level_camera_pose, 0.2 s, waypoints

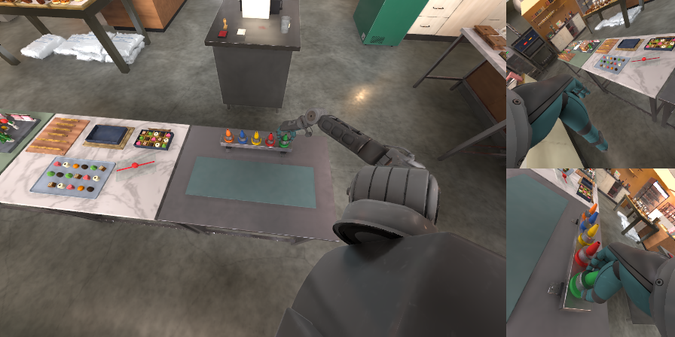R 174 734 575, 1 100 0, -92 1 40, 37, tips 14 20 124, 24 73 125, 6 72 125, -10 41 58. L -487 382 -119, 0 100 0, 86 0 -50, 96, tips 15 12 123, 21 -106 124, 4 -106 125, -13 -107 122. Base. Head -60 62. Camera 819, 0 88 47, 100 0 0
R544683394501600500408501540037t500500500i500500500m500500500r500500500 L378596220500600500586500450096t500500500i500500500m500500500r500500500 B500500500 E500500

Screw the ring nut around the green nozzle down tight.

R543683394500600500428500570023t503528492i498486497m500488496r500501498
